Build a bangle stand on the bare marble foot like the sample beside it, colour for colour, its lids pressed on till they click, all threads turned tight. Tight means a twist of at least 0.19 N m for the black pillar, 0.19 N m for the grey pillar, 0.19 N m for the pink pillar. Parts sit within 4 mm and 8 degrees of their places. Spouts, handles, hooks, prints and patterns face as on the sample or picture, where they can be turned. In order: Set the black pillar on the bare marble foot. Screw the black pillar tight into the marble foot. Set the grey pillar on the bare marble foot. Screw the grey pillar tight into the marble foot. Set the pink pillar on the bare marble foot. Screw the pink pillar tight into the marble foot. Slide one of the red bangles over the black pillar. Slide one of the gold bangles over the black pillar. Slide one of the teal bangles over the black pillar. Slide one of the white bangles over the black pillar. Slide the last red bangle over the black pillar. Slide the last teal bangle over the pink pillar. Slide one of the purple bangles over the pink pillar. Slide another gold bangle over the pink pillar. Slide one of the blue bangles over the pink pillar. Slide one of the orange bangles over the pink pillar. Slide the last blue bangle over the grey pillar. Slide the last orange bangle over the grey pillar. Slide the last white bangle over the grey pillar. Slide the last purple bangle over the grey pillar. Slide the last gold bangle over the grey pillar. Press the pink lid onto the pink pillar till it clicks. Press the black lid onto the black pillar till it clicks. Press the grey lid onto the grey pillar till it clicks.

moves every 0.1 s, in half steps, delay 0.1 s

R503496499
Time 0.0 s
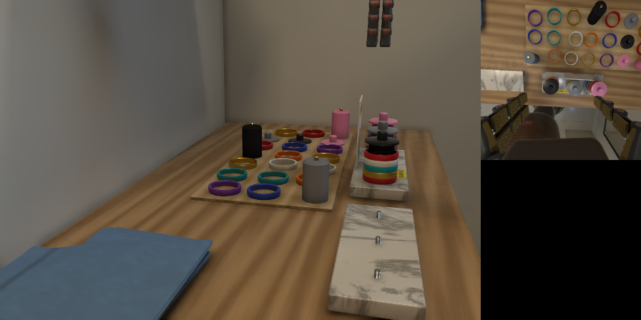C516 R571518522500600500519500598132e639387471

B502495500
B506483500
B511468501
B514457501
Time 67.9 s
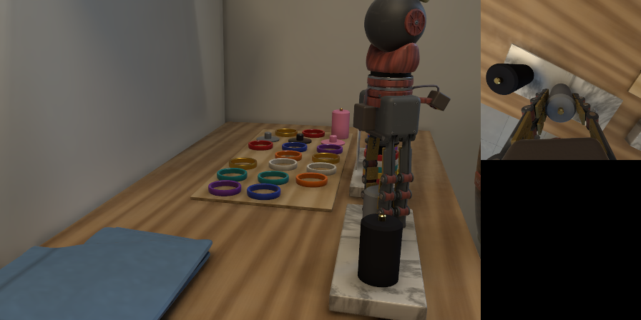C516 R551574430499600500487500599052e600414452

R508496501499614497500
R508496501499612497500
R509496499498612499500
R509496499498614499500
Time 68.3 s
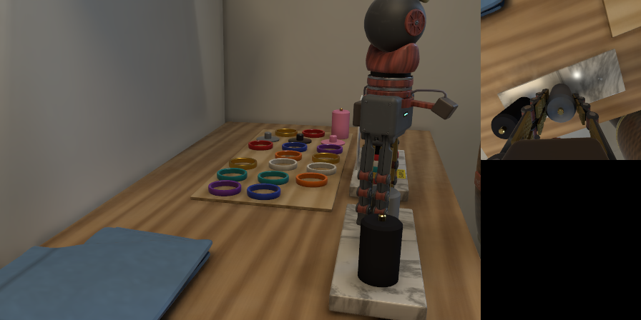C516 R551574430500600500565500576052e600414452

R507496498498614499500
R507496498496614499500
R507496498497612501500
R505496498497604501500
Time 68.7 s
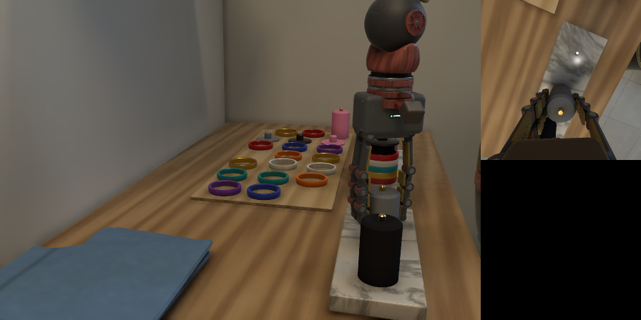C516 R552575430500600500600500503052e600414452

R505496498497590501500
R505496498497562501500
R504496500500528500500
R503496499500508500500
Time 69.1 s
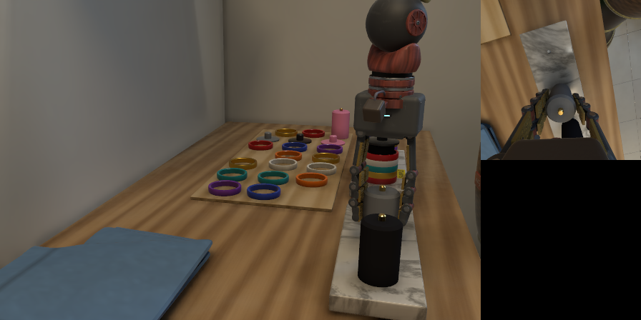C516 R552575430500600500587500450052e600414452

hold
hold
R503496499500500500514
hold
hold
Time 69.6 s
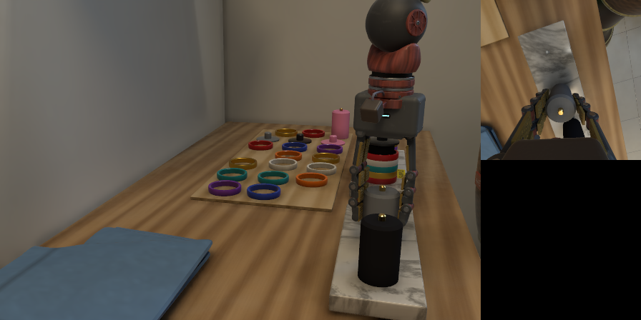C516 R552575430500600500586500449052e600414452

hold
hold
Re486496497
R501496503497484501500
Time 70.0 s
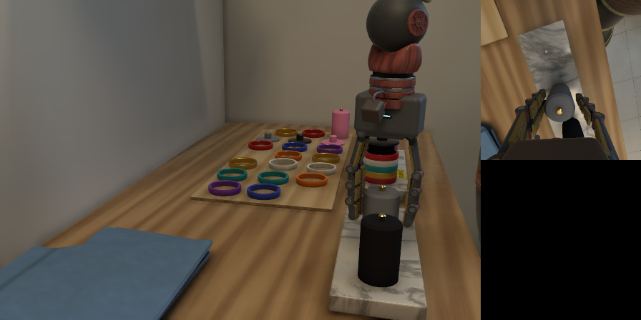C516 R552575429500600500586500449066e600414452

R504498501500456500500
R504496501500426500500
R502496501500404500500
R502496501500392500500
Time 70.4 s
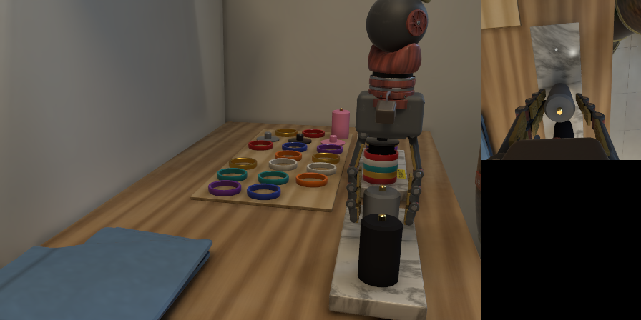C516 R552575430500600500597500477066e599413452

R502496501500388500500
R502496501500388500500
R503498503500388500500
R503498503500388500500
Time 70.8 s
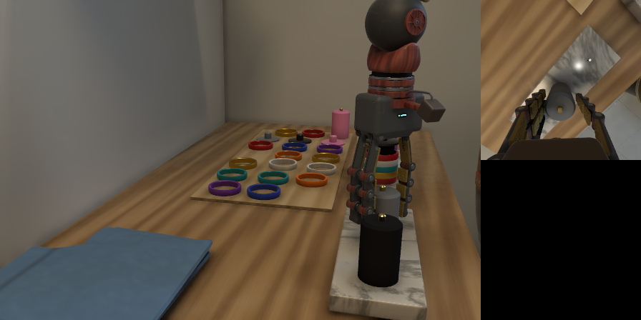C516 R552574429500600500584500555066e599414452

R502496501500388500500
R502496501499388502500
R502496501499390502500
R503498503500390500500
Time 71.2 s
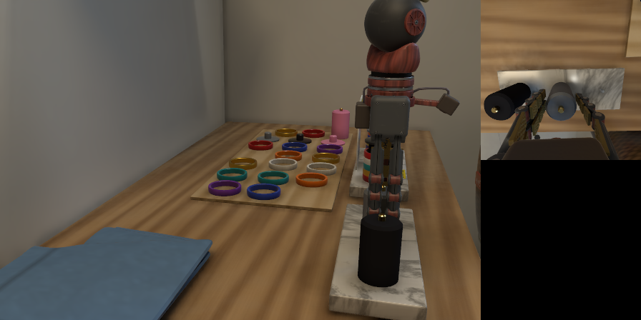C516 R552574429500600500515500599066e599414452

R501496503500388500500
R502496501500388500500
R502496501502388501500
R504498501502388501500
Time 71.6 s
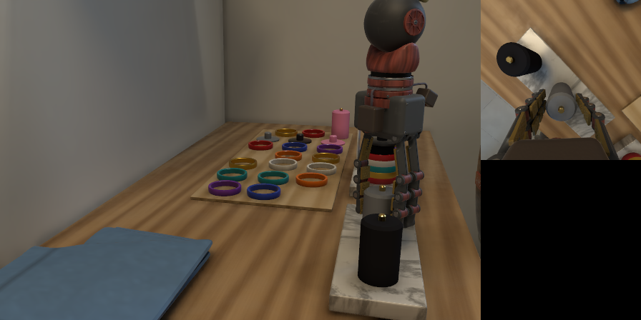C516 R552574429501600500438501578066e599414452

R504498501500388500500
R503496503500388500500
R501496503499390502500
R502496501499390502500
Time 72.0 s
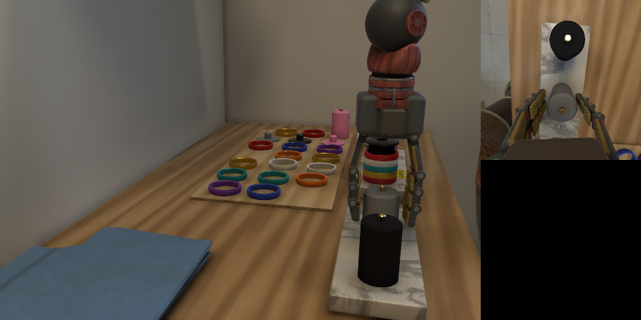C516 R552575430501600501400501506066e599414452

R504498501500388500500
R502496501500388500500
R502496501500388500500
R502496501500398500500
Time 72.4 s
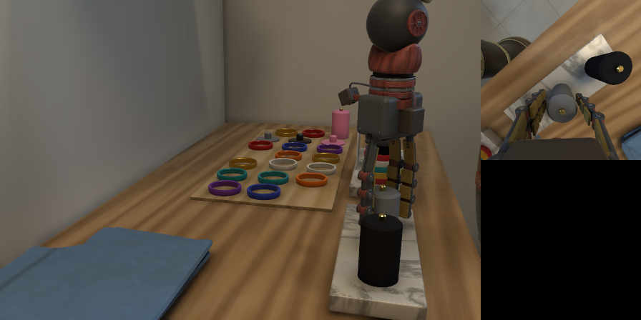C516 R552575429500600500428500431066e600414452

R503498503500414500500
R501496503499440502500
R504496501499472502500
hold
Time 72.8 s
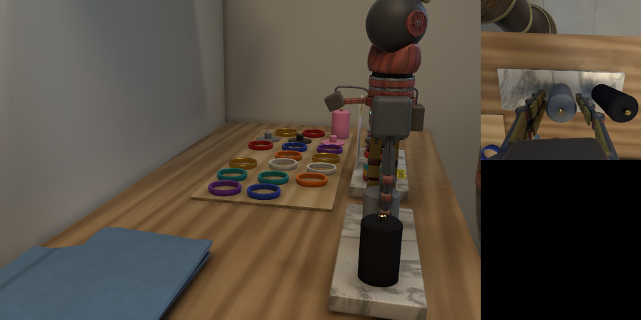C516 R552575430500600500483500401066e600414452

R502496501500500500500
hold
hold
R503498503500500500480
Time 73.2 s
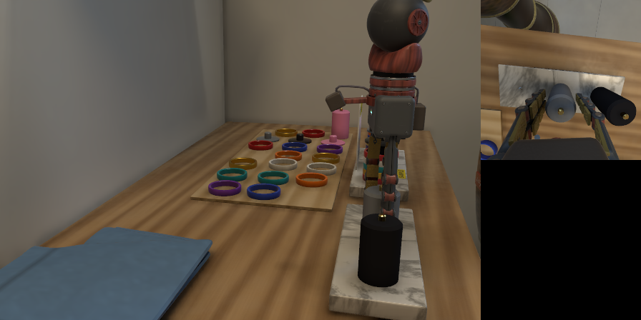C516 R552574429500600500486500401066e600414452

hold
hold
R502496501
hold
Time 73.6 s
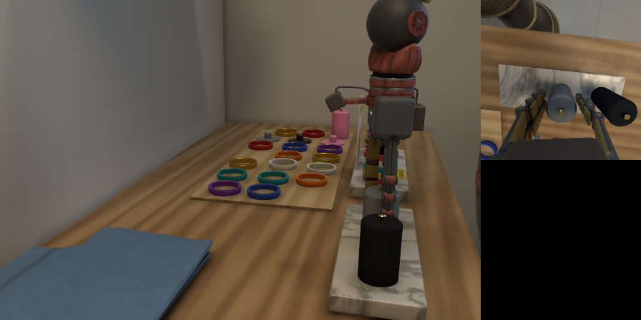C516 R552575430500600500486500401066e600414452

hold
hold
hold
hold
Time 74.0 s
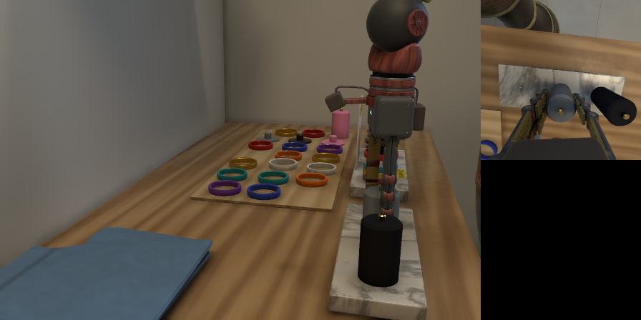C516 R552575429500600500486500401053e600414452

R504496501500500500492
R504496501500516500500
R504496501500546500500
R504496501500574500500
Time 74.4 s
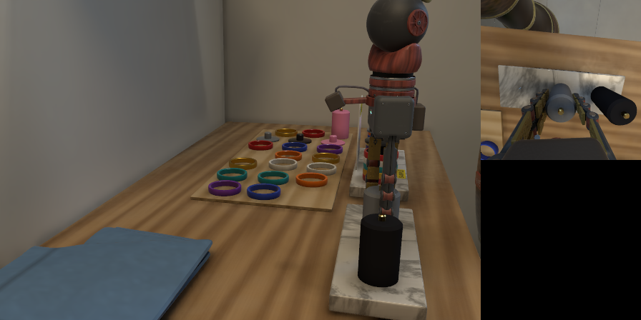C516 R552575429500600500482500402052e600414452

R504496501500596500500
R503496503500608500500
R503496503500612500500
R503496503498612499500
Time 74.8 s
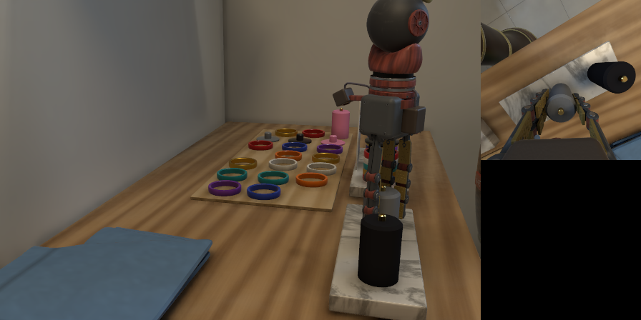C516 R552575429500600501425500434052e600414452

R505496504498612499500
R505498504500612500500
R505498504500612500500
R507498505500612500500
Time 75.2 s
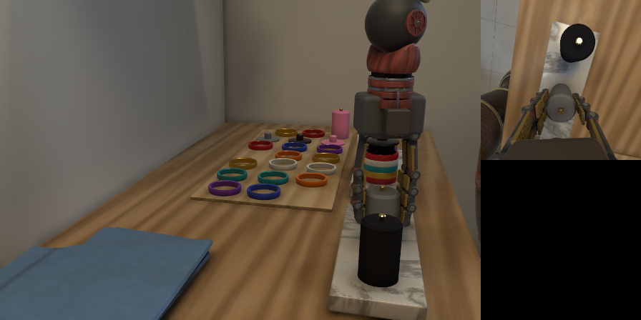C516 R552575429500600500401500510052e600414452

R507498503500612500500
R507498503500612500500
R507498503498612499500
R507498503498612499500
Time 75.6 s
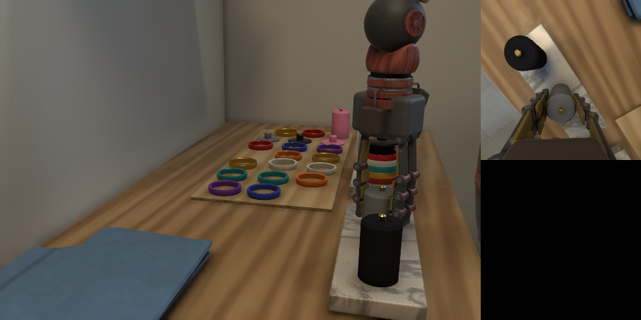C516 R551575429500600500441500580052e600414452

R507498503499612497500
R508498501499612497500
R508498501498612499500
R508498501498612499500
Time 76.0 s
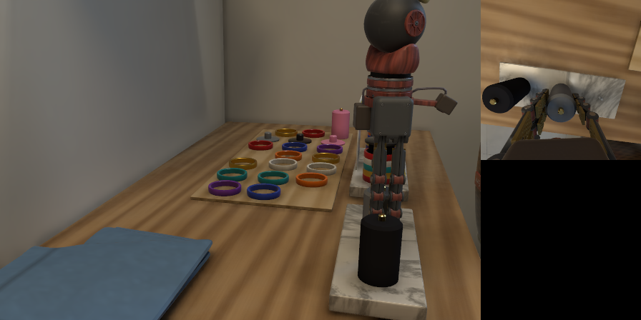C516 R551575430500600500530500596052e600414452

R508498501498612499500
R508498501496612499500
R507498498496612500500
R507498498497612501500
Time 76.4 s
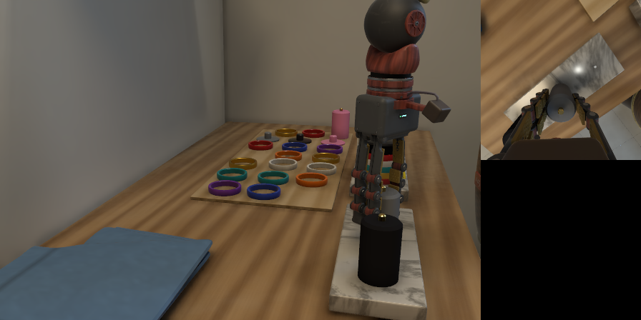C516 R552575430500600500586500552052e600414452

R507498498497612501500
R507498498497604501500
R505496498499588502500
R504496500500560500500
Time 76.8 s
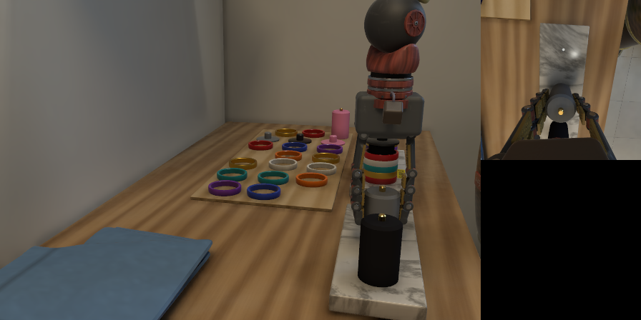C516 R552575430500600500596500474052e600414452

R504496500499528502500
R504496500499508502500
hold
hold
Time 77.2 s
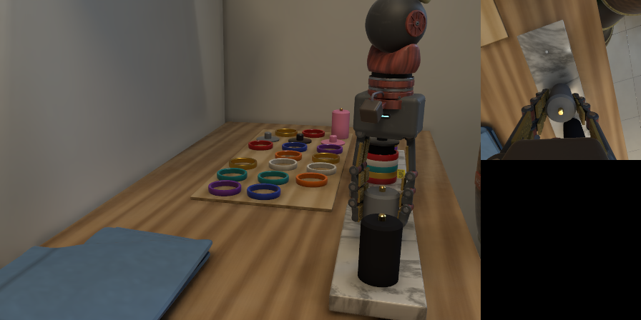C516 R552575430500600500585500448052e600414452

R504496500500498500514
hold
hold
hold
hold
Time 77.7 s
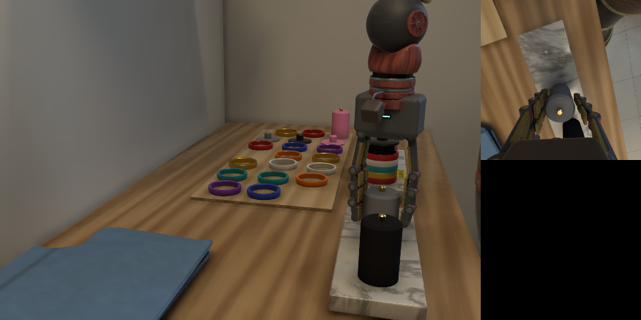C516 R552575429500600500586500448061e600414452

hold
R501498503500484500500
R502498501500456500500
R502496501499426502500
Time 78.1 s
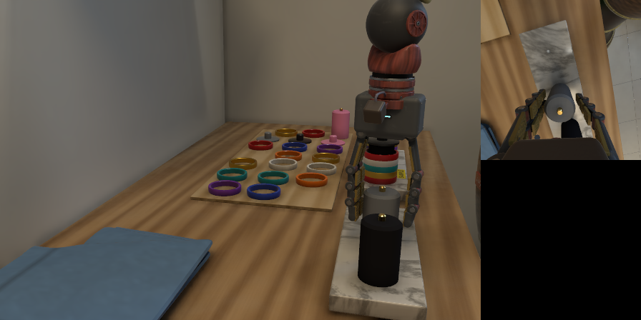C516 R552575430500600500590500456066e600414452

R502496501499404502500
R504496501500392500500
R502496501500388500500
R501496503500388500500
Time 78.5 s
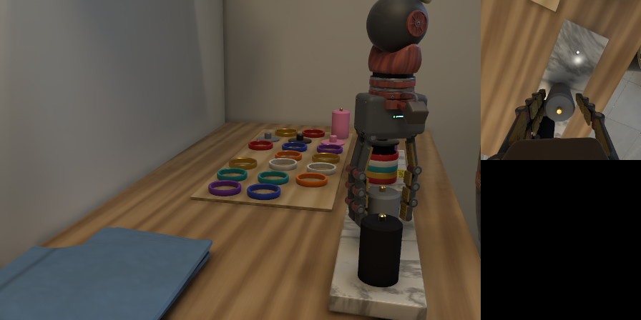C516 R552575429500600499597500526066e600414452

R501496503500388500500
R504496501500388500500
R504498501500388500500
R502498501500388500500
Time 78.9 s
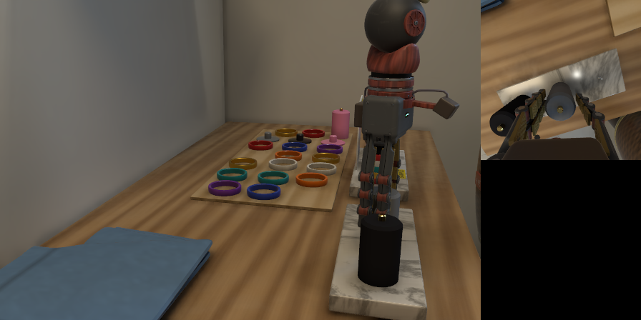C516 R552575430501600499545500589066e600414452

R501496503499390502500
R501496503499390502500
R502496501502388501500
R502496501502388501500
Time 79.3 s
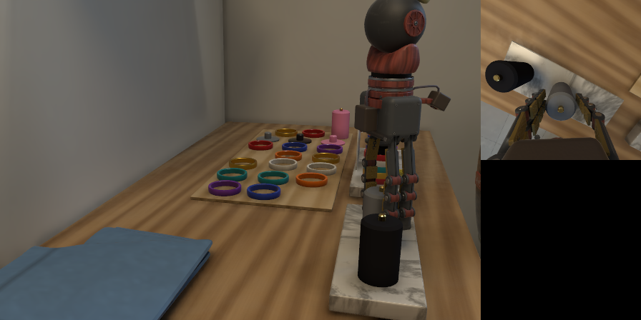C516 R552575430501600500465501594066e600414452

R502496501500388500500
R501496503500388500500
R501496503499388502500
R502496501499388502500
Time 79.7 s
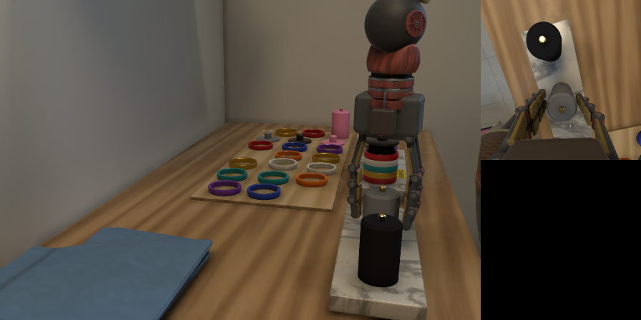C516 R552575430501600501407500537066e600414452

R504498501500390500500
R502498501500390500500
R502496501500388500500
R502496501500388500500
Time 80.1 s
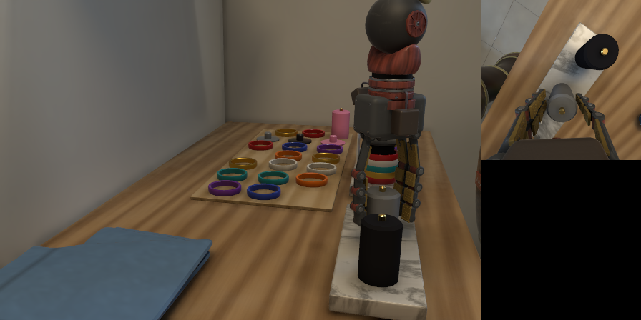C516 R552575430500600500410500457066e600414452

R504496501499388502500
R502496501499396502500
R501496503502412501500
R503498503502440501500
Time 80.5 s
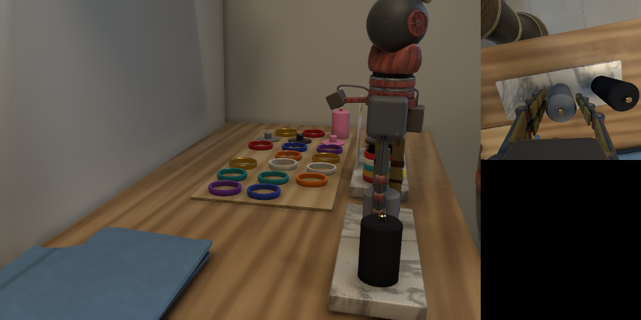C516 R552575429500600500467500405066e600414452

R504498501500472500500
hold
hold
R501496503500502500480
hold
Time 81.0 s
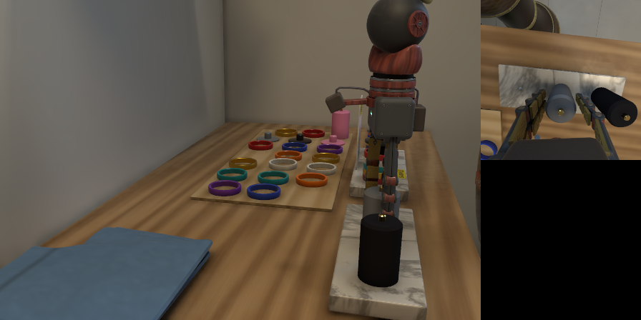C516 R552575429500600501487501401066e600414452

hold
hold
hold
hold
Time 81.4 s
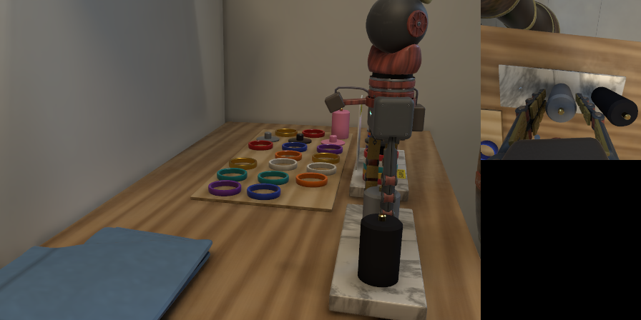C516 R552575430500600501486501401064e600414452

hold
hold
hold
R504496501500500500491
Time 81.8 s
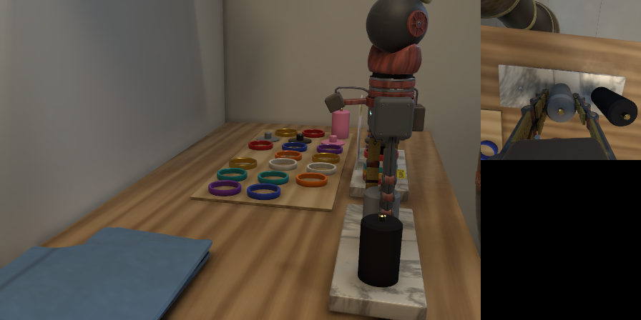C516 R552575430500600501486501401053e600414452

R504496501500504500500
R504496501500530500500
R504496501500560500500
R504496501500586500500
